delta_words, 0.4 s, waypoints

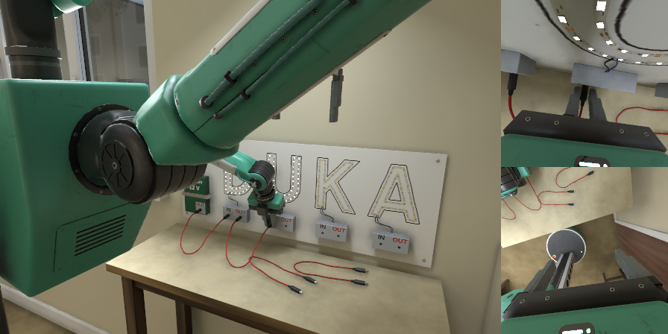R 103 42 623, 0 100 0, 84 0 -54, 110. L 68 433 1002, 18 91 38, 90 0 -44, 16. Camera 532, 0 23 97, 100 0 0

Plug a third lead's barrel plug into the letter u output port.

R right 0 tipaway 0 L left 2 up 6 near 4 open 10
